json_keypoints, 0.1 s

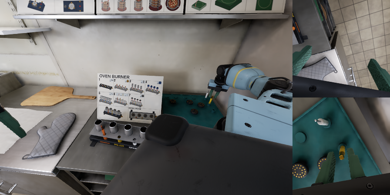R 84 -861 97, 3 -17 -98, -98 -18 0, 24. L 431 31 340, 0 0 -100, 0 100 0, 110. Base. Head -55 36. Camera 119 -72 538, 46 -66 -59, -82 -57 0
{"right": {"points": [80.4, -840.2, 215.4, 105.9, -856.7, 97.2, 62.2, -864.6, 97.2]}, "left": {"points": [431.0, 31.2, 459.9, 431.2, 96.2, 339.8, 431.3, -33.8, 339.9]}, "base": [0.0, 0.0, 0.000], "head": [-0.960, 0.629]}

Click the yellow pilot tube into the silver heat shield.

{"right": {"points": [80.1, -839.8, 202.4, 105.5, -856.3, 84.2, 61.9, -864.2, 84.2]}, "base": [0.0, 0.1, 0.000], "head": [-0.958, 0.629]}
